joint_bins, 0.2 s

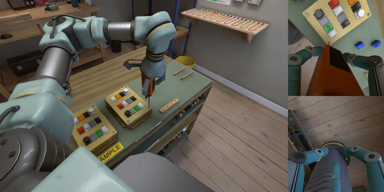R joints 99 62 -99 112 -120 106 -11, 445 -335 147, 0 0 -100, -89 -46 0, 38, tips 0 -27 146, 23 14 146, -23 13 147. L joints 99 51 -88 118 -134 125 94, 453 274 204, 10 15 -98, 30 94 17, 34, tips 0 23 143, 36 -17 146, -12 1 140. Torso joints 321. Base. Head 36 46. Camera 92 46 582, 56 41 -72, 58 -81 0

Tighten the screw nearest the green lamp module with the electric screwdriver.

128 128 128 128 128 128 128 68 128 128 128 128 128 128 128 128 128 128 128 128 128 128 128 128 35 128 127 127 125 122 129 125 135 129 128 128 128 128 128 128
